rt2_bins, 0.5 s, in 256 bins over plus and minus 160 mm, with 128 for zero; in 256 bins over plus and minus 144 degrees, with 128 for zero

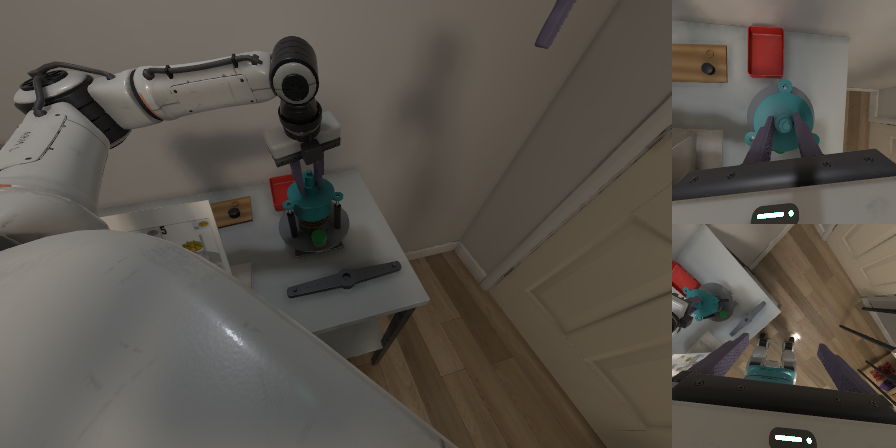R 439 -31 1335, 0 0 -100, 0 -100 0, 128. L 451 343 1029, 22 19 -96, 87 -49 10, 34. Base. Head 35 48. Camera 135 45 1364, 55 38 -74, 57 -82 0

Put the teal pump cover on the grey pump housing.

0 128 128 128 128 128 128 0 128 128 121 128 128 128 212 128 128 128 128 128
